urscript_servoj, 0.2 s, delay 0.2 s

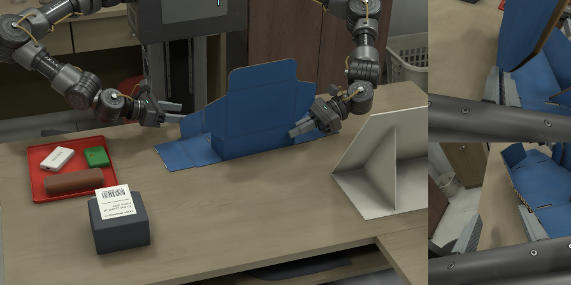R joints 88 58 -121 112 0 30 -117, 459 -156 49, 0 95 -31, 100 0 0, 57. L joints 80 32 -104 67 -9 50 -114, 648 96 45, 0 -95 -31, -100 0 0, 4. Torso joints 609. Base. Camera 2052 -633 1045, -79 28 -55, 34 94 0
servoj([1.5409, 1.0057, -2.1095, 1.9606, -0.0003, 0.5320, -2.0489]) # right
rq_move(122) # right
servoj([1.3973, 0.5629, -1.8073, 1.1704, -0.1562, 0.8792, -1.9898]) # left
rq_move(245) # left
set_torso([0.609])
set_base([0.000, 0.000, 0.0000])

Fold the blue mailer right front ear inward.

servoj([1.5117, 0.8766, -2.0501, 1.8583, 0.0140, 0.5115, -1.9825]) # right
rq_move(121) # right
servoj([1.3983, 0.5631, -1.8089, 1.1719, -0.1555, 0.8781, -1.9933]) # left
rq_move(253) # left
set_base([0.000, 0.000, -0.0005])
